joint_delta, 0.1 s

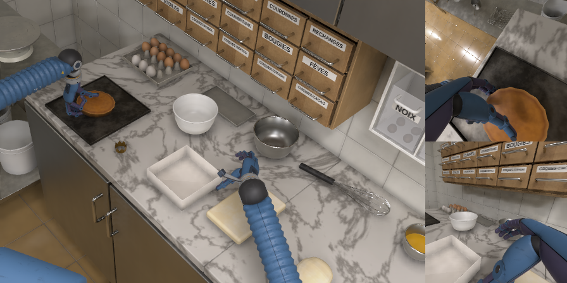R joints 96 25 -72 91 -115 46 -115, 857 149 143, 4 66 -75, 93 24 26, 116, tips 15 -27 139, 23 111 142, 6 111 142, -11 112 137. L joints -37 112 41 68 -73 86 -18, 756 824 48, 63 -12 -77, 76 -13 64, 78, tips 15 0 143, 23 -92 142, 6 -93 141, -9 -31 70. Torso joints 224. Camera -82 -590 1430, 54 48 -70, 72 -69 9

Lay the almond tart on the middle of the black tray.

R500501501501500500500500t501500500i500500500m500500500r500500500 L528489505514473553507502t500502499i501498500m500498501r500500500
